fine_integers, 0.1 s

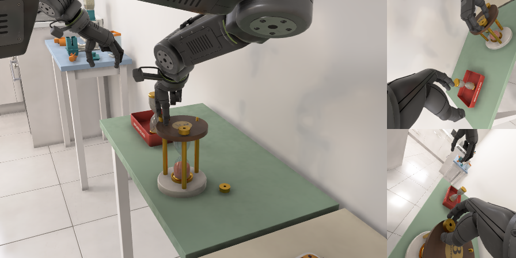R 418 -55 174, -1 -1 -100, 52 85 -1, 31, tips 12 17 105, 20 61 106, 5 60 105, -8 35 48, -18 35 44. L 437 207 244, 20 24 -95, -77 64 0, 50, tips 13 -7 105, 20 -71 106, 5 -70 105, -8 -34 56, -18 -32 50. Base. Camera -128 -685 533, 65 63 -42, 70 -71 1
41780,-5498,17356,-8506,-30188,185,3086,1240,1737,10460,1972,6123,10551,460,6042,10484,-849,3510,4810,-1825,3457,4373,43714,20725,24430,-12032,25768,1911,5042,1288,-747,10458,2025,-7079,10551,521,-7018,10538,-800,-3404,5551,-1769,-3241,5014,0,0,0

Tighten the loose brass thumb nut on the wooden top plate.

41914,-5489,17490,-3190,-31236,61,3486,1247,1522,10460,1970,6274,10554,458,6193,10527,-852,3424,5345,-1811,3271,4802,43726,20795,24440,-12033,25770,1906,5051,1295,-756,10460,2020,-7022,10547,516,-6966,10538,-801,-3406,5562,-1751,-3242,5019,4,-3,-3
